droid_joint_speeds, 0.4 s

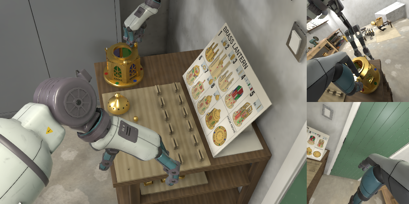R joints 79 97 -54 132 67 -81 64, 492 -488 428, 0 -1 -100, 90 -44 0, 119, tips 21 -14 152, 30 130 154, 6 130 155. L joints 96 34 -103 64 121 -95 -128, 707 252 142, 0 2 -100, 90 43 1, 9, tips 22 -37 153, 23 -78 154, 9 -55 83. Torso joints 543. Base. Camera 382 -878 1109, 22 62 -75, 95 -32 2

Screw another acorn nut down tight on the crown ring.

[0.00, 0.00, 0.00, 0.00, 0.00, 0.00, 0.00, 0.00, 0.000, 0.000, 0.000, 0.000, 0.000, 0.000, 0.000, 0.000, 0.000, -0.04, 0.49, 0.06, 0.51, 0.23, 1.17, 1.63, 0.92, 0.000, 0.000, 0.000, 0.000, 0.000, 0.000, 0.000, 0.004, 0.015, 0.001, 0.000, 0.000, 0.000]
